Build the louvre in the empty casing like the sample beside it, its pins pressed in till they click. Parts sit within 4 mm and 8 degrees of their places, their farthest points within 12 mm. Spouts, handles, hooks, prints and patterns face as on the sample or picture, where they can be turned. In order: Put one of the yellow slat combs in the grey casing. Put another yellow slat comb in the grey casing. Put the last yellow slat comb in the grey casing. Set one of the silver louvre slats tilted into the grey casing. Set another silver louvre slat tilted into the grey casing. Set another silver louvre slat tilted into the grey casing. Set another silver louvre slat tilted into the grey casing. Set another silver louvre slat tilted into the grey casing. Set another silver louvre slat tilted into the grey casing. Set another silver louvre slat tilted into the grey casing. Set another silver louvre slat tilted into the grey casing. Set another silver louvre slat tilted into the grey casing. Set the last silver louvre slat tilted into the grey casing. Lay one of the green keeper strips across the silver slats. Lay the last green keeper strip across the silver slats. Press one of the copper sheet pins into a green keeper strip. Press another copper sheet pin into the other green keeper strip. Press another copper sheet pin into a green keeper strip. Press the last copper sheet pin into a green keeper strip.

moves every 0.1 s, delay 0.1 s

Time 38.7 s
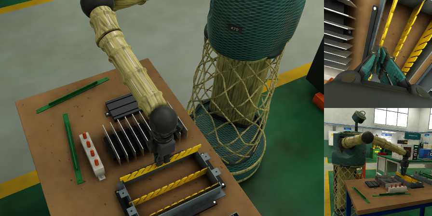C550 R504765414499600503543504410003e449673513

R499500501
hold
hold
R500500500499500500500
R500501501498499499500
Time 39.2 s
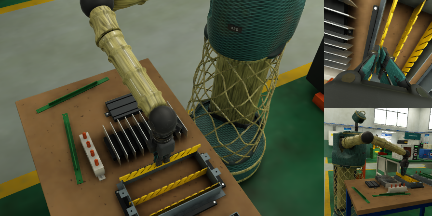C550 R504765415499600503543504410003e449673514

R500504501
R500508501499500499500
R501514500
R501517500
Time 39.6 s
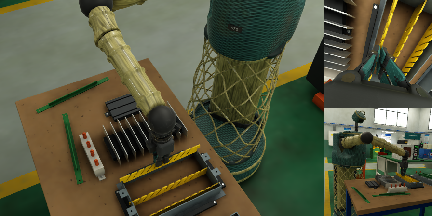C550 R503767415500600501543501410003e447674515

R501517500501500501500
R500516500
R501515500501500501500
R501512500502500501500
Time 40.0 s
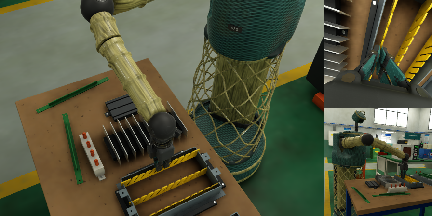C550 R503775415499600502543502410003e448678513

R500506500
hold
hold
hold
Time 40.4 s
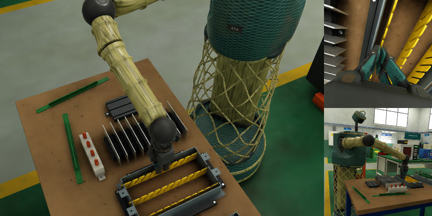C550 R503778415498600504543504410003e449679511

R501500500500500500510
R501500500500500500503
R500498500
R500491501
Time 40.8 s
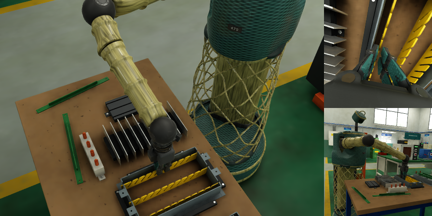C550 R504778414499600504543504410008e450679511

R499482500500501500500
R494478503500506500500
R488479507500512500500
R483487510500516500500
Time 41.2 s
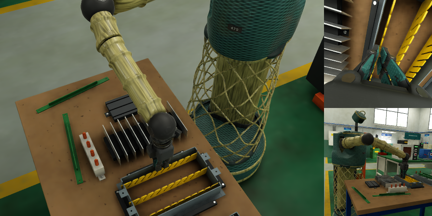C550 R502772415499600504540504408008e448676513

R480495511500518500506
R480500512500519500500
R480499512499519500500
R480499513499519500500
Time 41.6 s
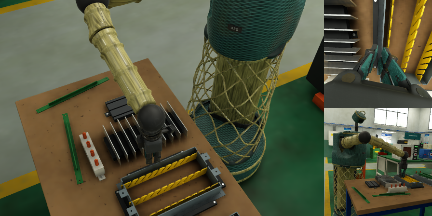C550 R494769420500600504515504401014e443673520

R480499513500519500500
R480500512500519500500e488501517
R480500511500518500500
R479500512500519500500
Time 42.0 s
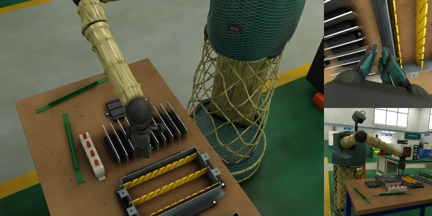C550 R485768425501600502486502401014e438672528

R480499513499519501500
R480499513499519501500
R481499512500518500500
R480499512500518500500
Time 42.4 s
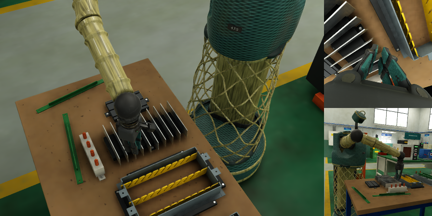C550 R476768431501600501458501409014e433671536

R480500512500519501503
R480500512500519501503
R481499512499518500500
R480499512499518500500
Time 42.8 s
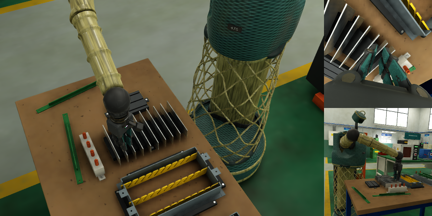C550 R467768436501600501434501425017e430670543

R480499512500519501500
R481501512500518501500
R483503510500516501500
R487506508500512500500
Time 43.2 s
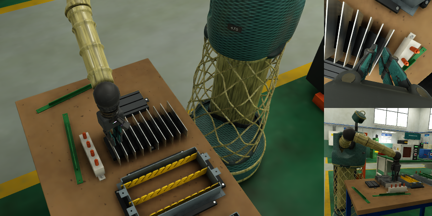C550 R458768441501600499416500446017e427669551

R493507505500507500500
R498505502
hold
hold
